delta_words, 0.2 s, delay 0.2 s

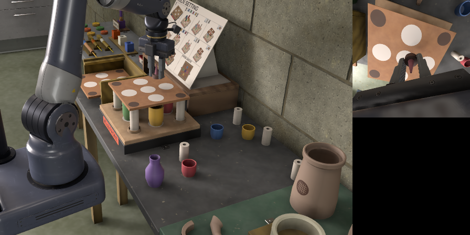R -49 557 1284, 1 100 0, 86 -1 -51, 27. Base. Camera 760, 1 49 87, 100 -3 0

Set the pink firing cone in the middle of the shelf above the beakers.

R left 28 down 21 near 3 tipaway 0 close 4 B500500500
